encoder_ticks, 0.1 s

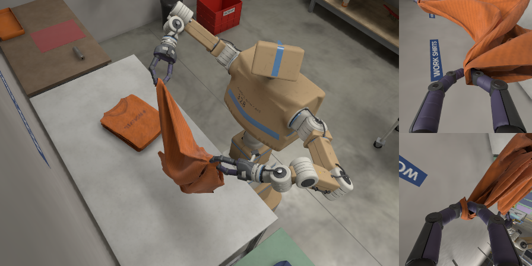R joints 138 46 -83 96 -61 13 -1, 483 -165 681, 71 58 -39, -69 51 -51, 0, tips 0 -7 147, 0 9 148. L joints 111 55 -68 86 -56 34 90, 497 208 605, 44 -84 -32, -17 27 -95, 0, tips 0 9 147, 0 -7 148. Torso joints 586. Base. Camera 888 606 1558, -36 -45 -82, -80 60 3
3616,2566,1108,3143,1353,2197,2039,0,0,-7,147,0,9,148,3306,2679,1274,3029,1411,2431,3070,0,0,9,147,0,-7,148,586,0,0,2048

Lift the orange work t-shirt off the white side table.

3611,2544,1133,3096,1367,2222,2082,0,0,28,122,0,-39,109,3265,2692,1280,3090,1468,2394,3006,0,0,-25,123,0,41,108,586,0,0,2048
